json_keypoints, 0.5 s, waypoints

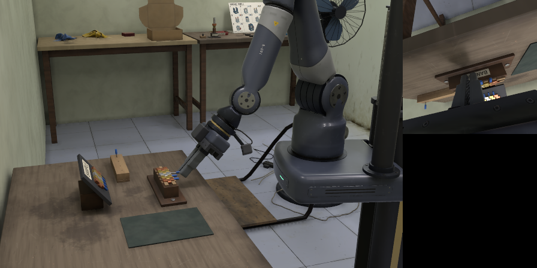R 436 171 41, 66 17 -74, -24 97 0, 4. Camera 454 1231 490, -5 -95 -32, -100 6 0
{"arm": {"points": [357.0, 151.6, 129.7, 438.7, 159.8, 41.3, 433.0, 183.0, 41.4]}}

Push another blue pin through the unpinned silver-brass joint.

{"arm": {"points": [372.4, 156.9, 129.8, 453.9, 166.2, 41.5, 448.7, 187.3, 41.6]}}
